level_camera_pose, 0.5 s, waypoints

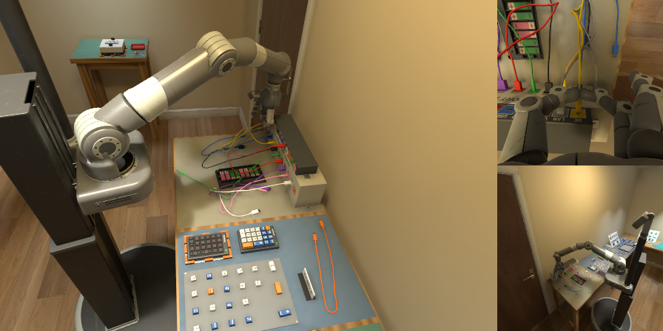R 123 765 1121, -10 99 -4, -20 2 98, 0, tips 0 -11 159, 30 95 177, 0 8 162, -30 95 176. Base. Camera 1716, 4 68 73, 100 -7 0
R531691530490599496480502598000t500500500i500500500m500500500r500500500 B500500500

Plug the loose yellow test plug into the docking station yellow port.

R532692530491599496480502598000t500522484i500500499m500467473
